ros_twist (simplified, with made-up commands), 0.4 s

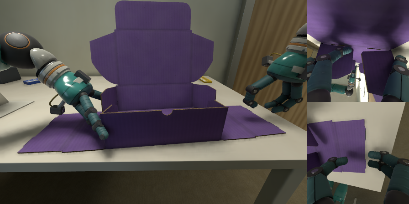R 510 -296 34, 9 21 -97, 10 -97 -20, 43, tips 0 -30 129, 12 29 130, -12 29 130. L 483 98 24, 3 -73 -69, 99 10 -6, 126, tips 0 96 134, 12 -22 145, -12 -104 128. Base. Head 0 24. Camera 191 0 196, 91 0 -41, 0 -100 0

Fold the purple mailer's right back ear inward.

right_twist: {linear: {x: 0.000, y: 0.000, z: 0.000}, angular: {x: 0.00, y: 0.00, z: 0.00}}
right_gripper: {position: 0.043}
right_thumb: {thumb_x: 0.000, thumb_y: 0.000, thumb_z: 0.000}
right_index: {index_x: 0.000, index_y: 0.000, index_z: 0.000}
right_middle: {middle_x: 0.000, middle_y: 0.000, middle_z: 0.000}
left_twist: {linear: {x: 0.000, y: 0.000, z: 0.000}, angular: {x: 0.00, y: 0.00, z: 0.00}}
left_gripper: {position: 0.121}
left_thumb: {thumb_x: 0.000, thumb_y: -0.029, thumb_z: 0.016}
left_index: {index_x: 0.000, index_y: 0.000, index_z: 0.000}
left_middle: {middle_x: 0.000, middle_y: 0.006, middle_z: 0.004}
cmd_vel: {linear: {x: 0.000, y: 0.000}, angular: {z: 0.000}}
head: {pan: 0.00, tilt: 0.00}
